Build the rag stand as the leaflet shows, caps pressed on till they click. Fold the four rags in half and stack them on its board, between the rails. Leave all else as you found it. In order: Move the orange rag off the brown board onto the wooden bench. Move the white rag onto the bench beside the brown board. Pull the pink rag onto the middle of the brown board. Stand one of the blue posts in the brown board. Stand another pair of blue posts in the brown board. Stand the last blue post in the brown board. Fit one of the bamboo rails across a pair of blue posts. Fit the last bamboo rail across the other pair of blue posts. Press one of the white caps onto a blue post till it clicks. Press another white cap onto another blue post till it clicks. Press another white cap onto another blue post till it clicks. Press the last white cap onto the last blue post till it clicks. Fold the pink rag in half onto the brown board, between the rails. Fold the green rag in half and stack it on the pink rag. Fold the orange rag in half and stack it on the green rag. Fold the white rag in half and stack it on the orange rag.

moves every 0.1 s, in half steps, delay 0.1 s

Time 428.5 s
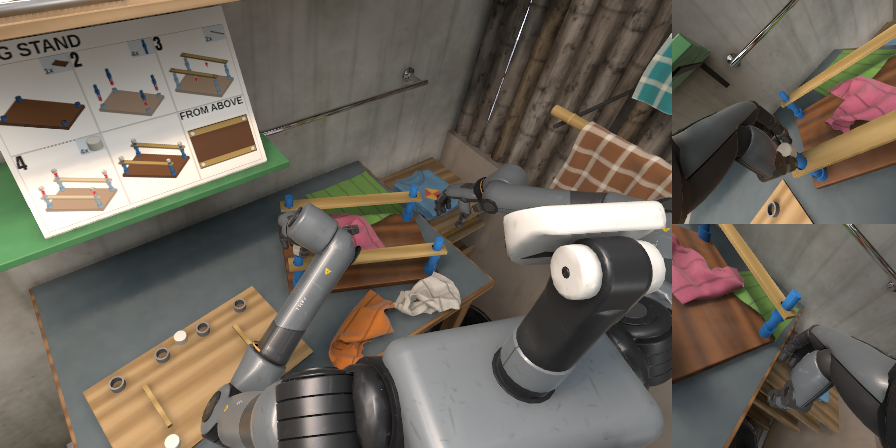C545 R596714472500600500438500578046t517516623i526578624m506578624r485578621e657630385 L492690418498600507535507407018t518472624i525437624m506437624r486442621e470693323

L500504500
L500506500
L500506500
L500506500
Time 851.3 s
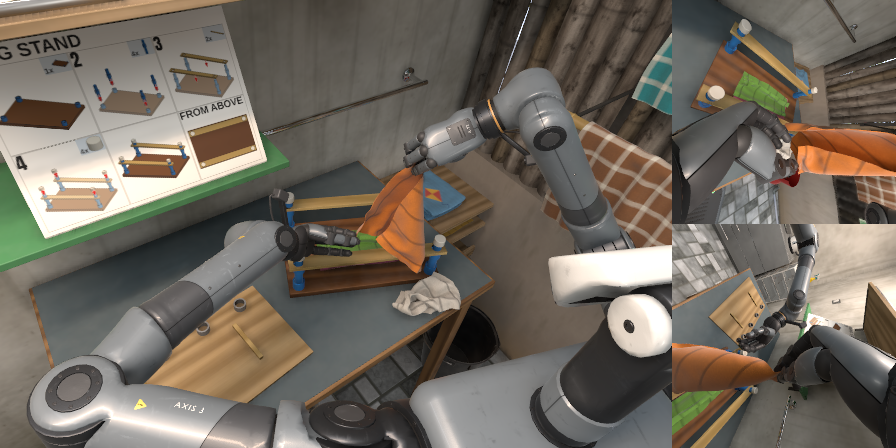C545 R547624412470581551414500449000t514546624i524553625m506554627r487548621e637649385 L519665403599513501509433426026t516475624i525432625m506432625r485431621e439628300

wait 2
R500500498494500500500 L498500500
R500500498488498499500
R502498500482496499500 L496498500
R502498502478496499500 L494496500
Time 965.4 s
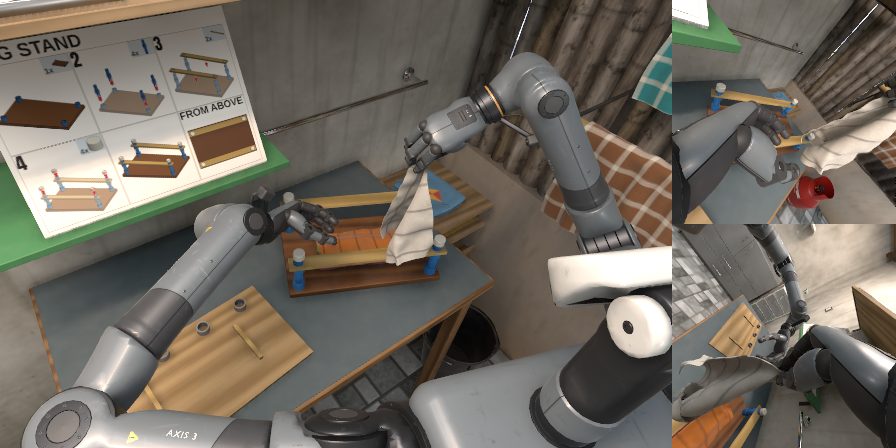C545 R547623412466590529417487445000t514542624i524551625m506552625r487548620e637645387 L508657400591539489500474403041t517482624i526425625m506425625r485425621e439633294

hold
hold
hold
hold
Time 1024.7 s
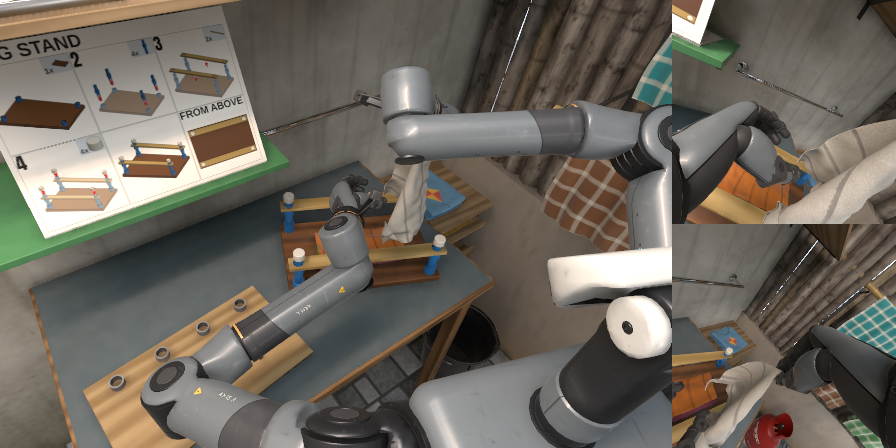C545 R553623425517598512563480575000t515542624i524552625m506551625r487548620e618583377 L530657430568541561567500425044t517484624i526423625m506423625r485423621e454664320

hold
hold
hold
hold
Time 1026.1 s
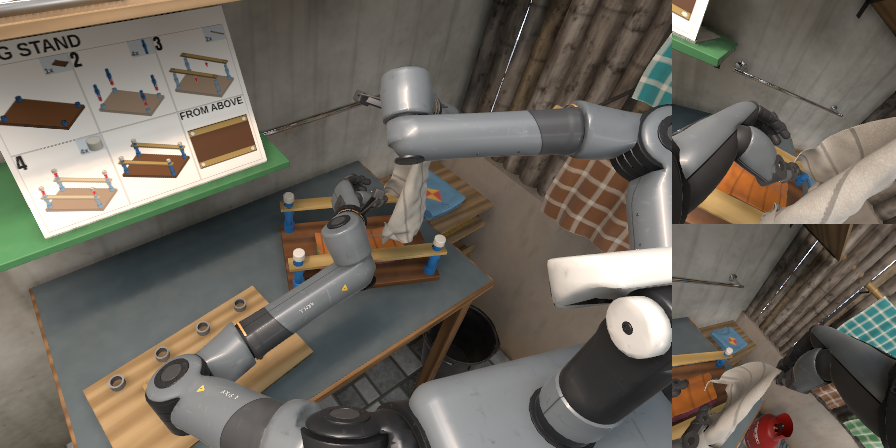C545 R553623425517598512563479575000t515542624i524552625m506551625r487548620e618583377 L531658431568541561567500425037t517478623i526426625m506424624r485426621e456665321

L519506517t500504501i500499501m500502501e515500519
L517506517i500499500
L517506517
L517508517
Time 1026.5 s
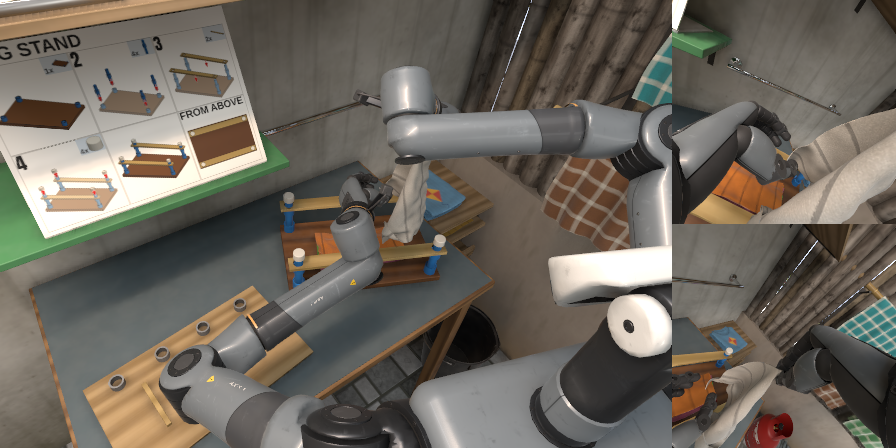C545 R553623425517598512563479575000t515542624i524552625m506551625r487548620e618583377 L535659435568541561567500425033t517477623i526428625m506427625r485427621e459666326

L517508517
L515508515
L513508513
L509506511
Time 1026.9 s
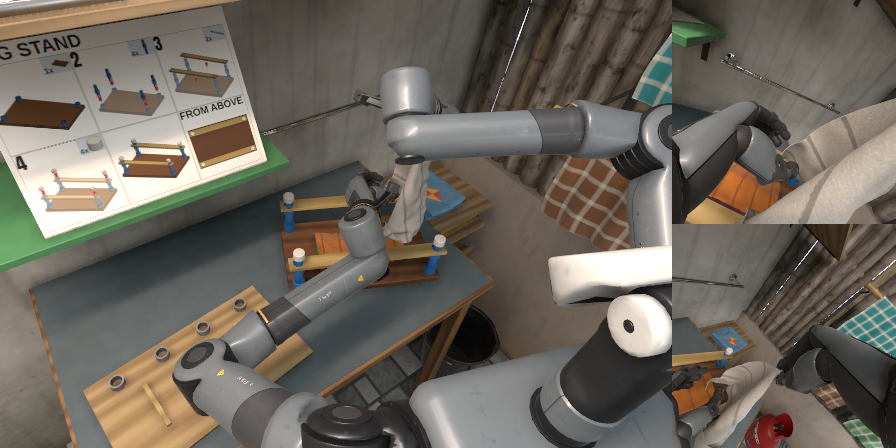C545 R553623425517598512563479575000t515542624i524552625m506551625r487548620e618583377 L539661439568541561566500425036t517479624i526427624m506427625r485427621e463667329

L508504506
hold
hold
hold
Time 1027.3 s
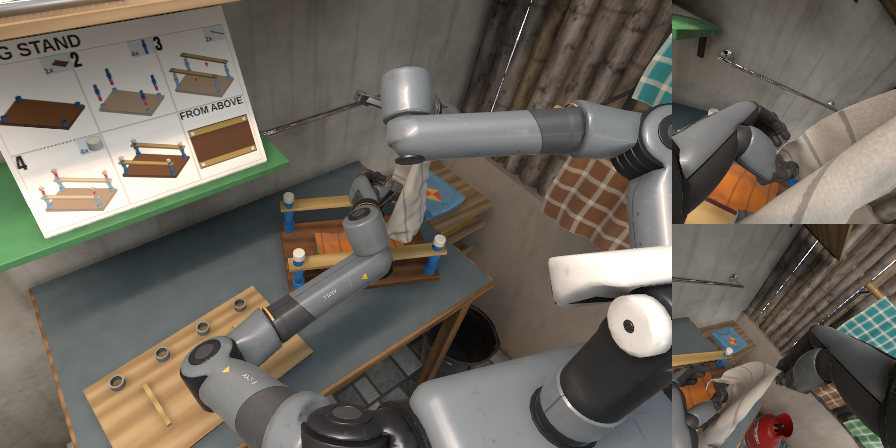C545 R553623425517598512563480575000t515542624i524552625m506551625r487548620e618583377 L541662441568541561567500425036t517479624i526427624m506427625r485427621e465668331

hold
hold
hold
hold
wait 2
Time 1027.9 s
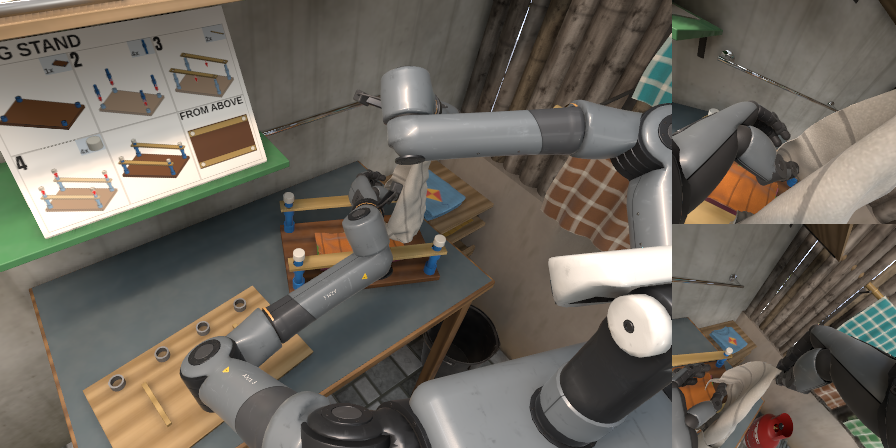C545 R553623425517598512563480575000t515542624i524552625m506551625r487548620e618583377 L541662441568541561567500425036t517479624i526427624m506427625r485427621e465668331

hold
hold
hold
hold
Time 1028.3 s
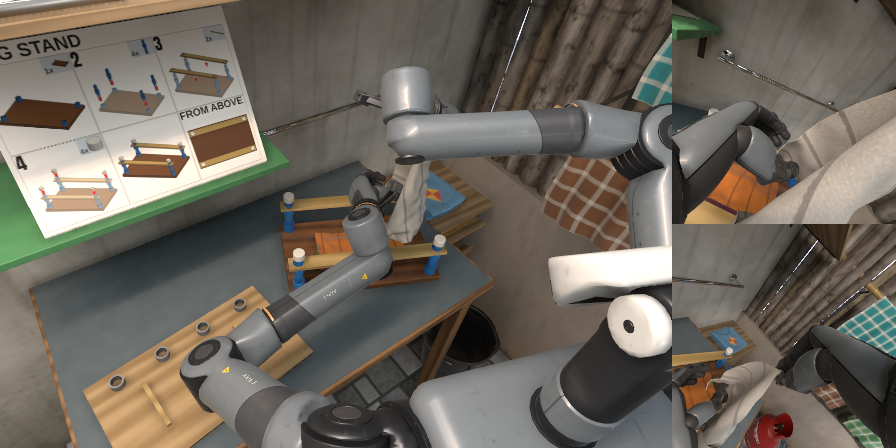C545 R553623425517598512563480575000t515542624i524552625m506551625r487548620e618583377 L541662441568541561567500425036t517479624i526427624m506427625r485427621e465668330

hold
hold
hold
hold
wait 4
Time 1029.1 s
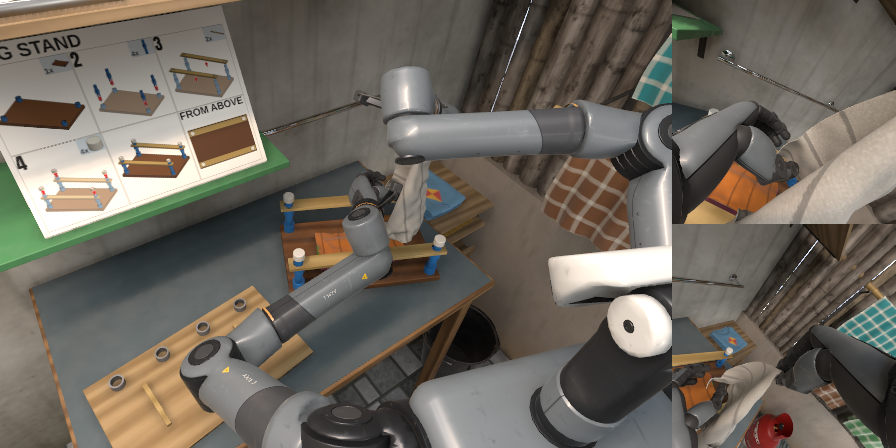C545 R553623425517598512563480575000t515542624i524552625m506551625r487548621e618583377 L541662441568541561567500425036t517479624i526427624m506427625r485427621e465668331

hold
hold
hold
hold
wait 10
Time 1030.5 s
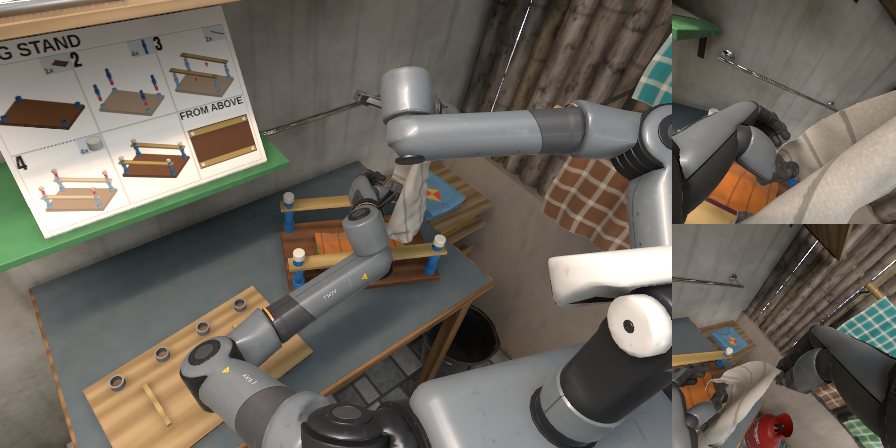C545 R553623425517598512563480575000t515542624i524552625m506551625r487548620e618583377 L541662441568541561567500425036t517479624i526427624m506427625r485427621e465668331

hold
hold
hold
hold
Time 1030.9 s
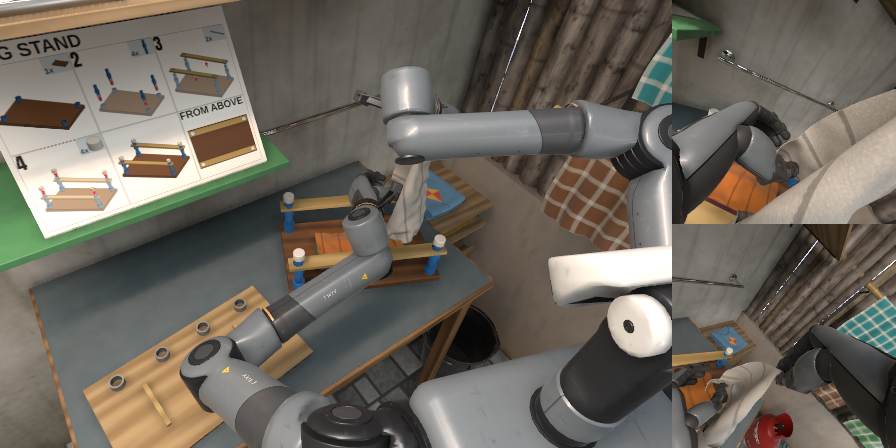C545 R553623425517598512563480575000t515542624i524552625m506551625r487548620e618583377 L541662441568541561567500425036t517479624i526427624m506427625r485427621e465668331

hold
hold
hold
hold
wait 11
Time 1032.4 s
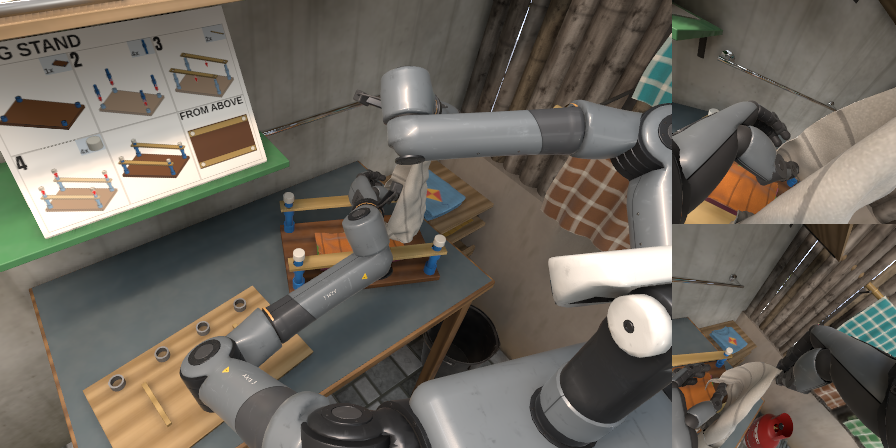C545 R553623425517598512563480575000t515542624i524552625m506551625r487548621e618583377 L541662441568541561567500425036t517479624i526427624m506427625r485427621e465668331

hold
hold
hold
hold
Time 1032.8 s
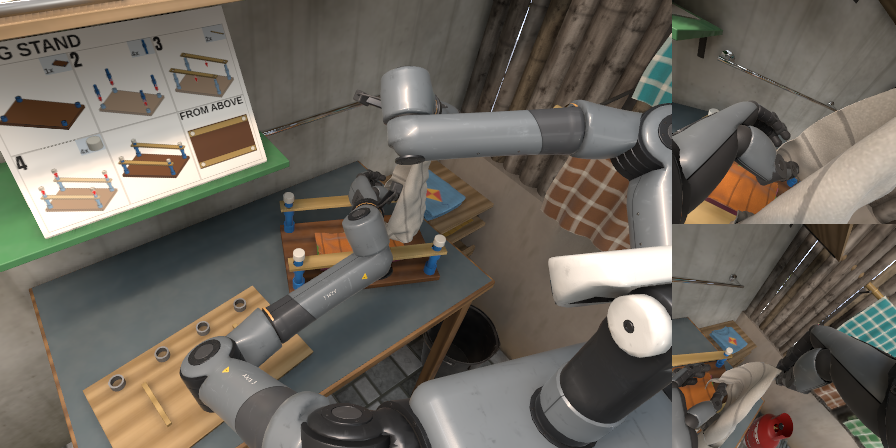C545 R553623425517598512563480575000t515542624i524552625m506551625r487548620e618583377 L541662441568541561567500425036t517479624i526427624m506427625r485427621e465668331

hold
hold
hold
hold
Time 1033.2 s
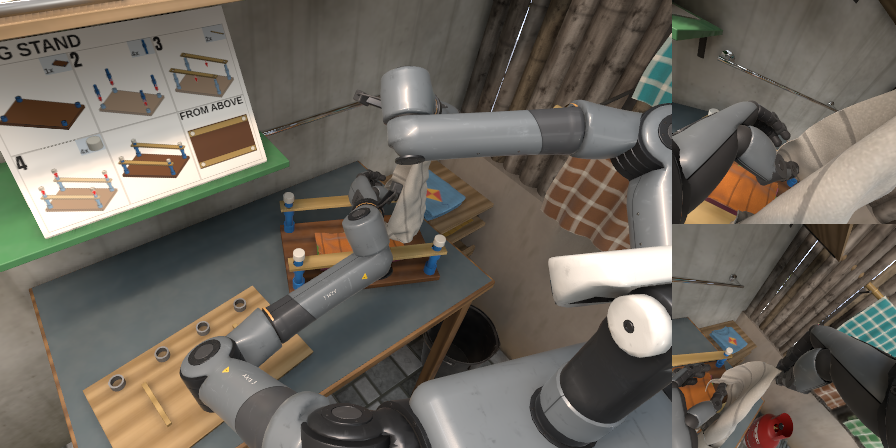C545 R553623425517598512563480575000t515542624i524552625m506551625r487548620e618583377 L541662441568541561567500425036t517479624i526427624m506427625r485427621e465668331

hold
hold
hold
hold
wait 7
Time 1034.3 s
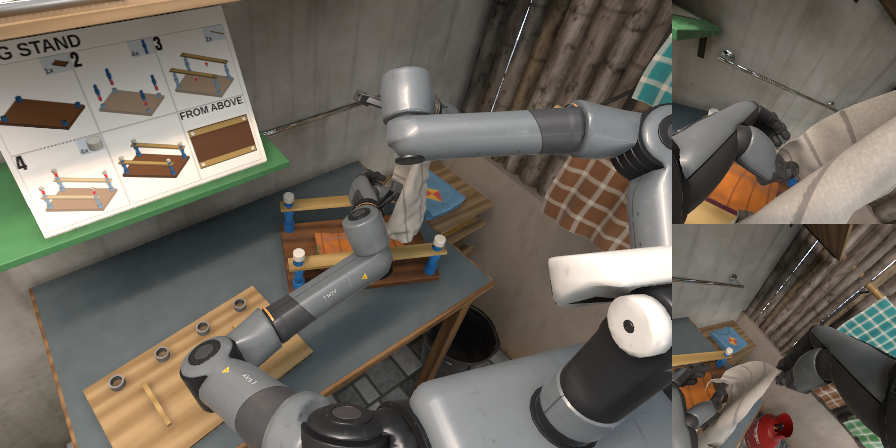C545 R553623425517598512563480575000t515542624i524552625m506551625r487548620e618583377 L541662441568541561567500425036t517479624i526427624m506427625r485427621e465668331

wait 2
Lt500495500i500504501m500505500r500504500
Lt500494500m500506500r500505500
Lt500494500i500505500m500506500r500505500
Lt500495500i499507500m500506500r500505500
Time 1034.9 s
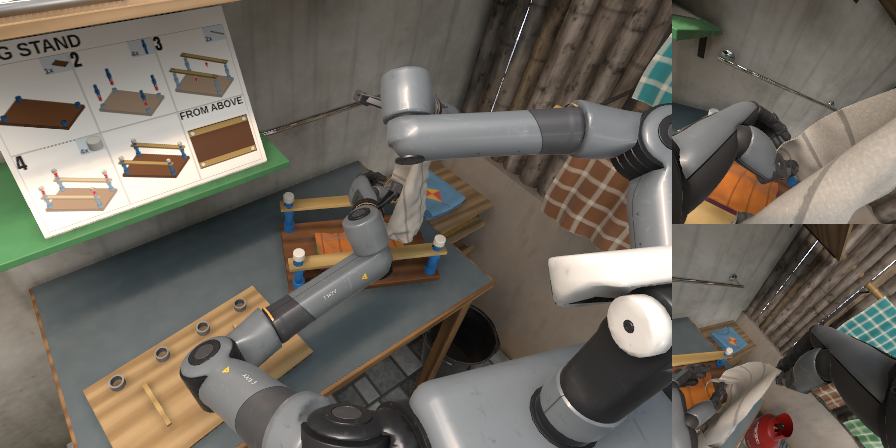C545 R553623425517598512563480575000t515542624i524552625m506551625r487548620e618583377 L541662441568541561567500425029t517475624i526430625m506431625r485430621e465668331

Lt500496500i499507500m500506500r500505500
Lt500495500i499507500m500506500r500505500
Lt500495499i499507499m500506499r500505500
Lt500495499i499507499m500506499r500505500
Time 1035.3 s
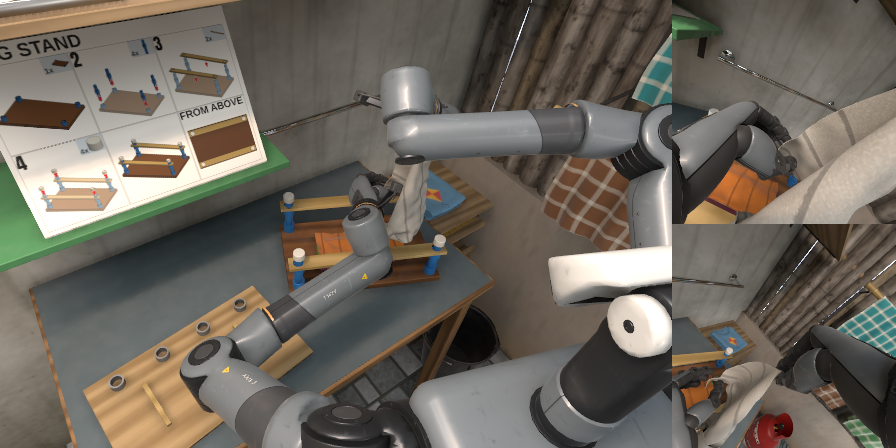C545 R553623425517598512563480575000t515542624i524552625m506551625r487548621e618583377 L541662441568541561567500425015t517470624i525438625m506438625r486436621e465668331

Lt500496500i499506500m500506500r500505500
Li500505500m500505500r500505500
Lt500497500i500505500m500505500r500505500
Lt500496500i499506500m500505500r500505500
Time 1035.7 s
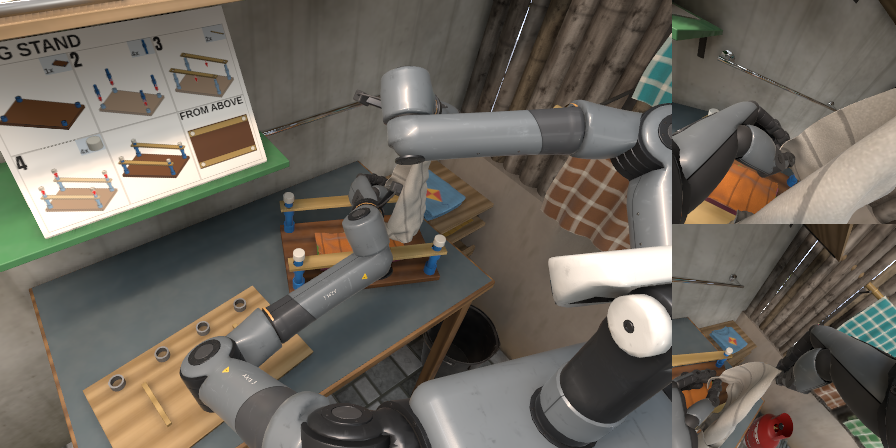C545 R553623425517598512563480575000t515542624i524552625m506551625r487548620e618583377 L541662441568541561567500425003t517465624i524445625m506446625r486442621e465668331

Lt500495500i500506499m500505500r500505500
Lt500495500m500504500r500505500
Lt500493500r500505500
Lt500494498m500502499r500504500
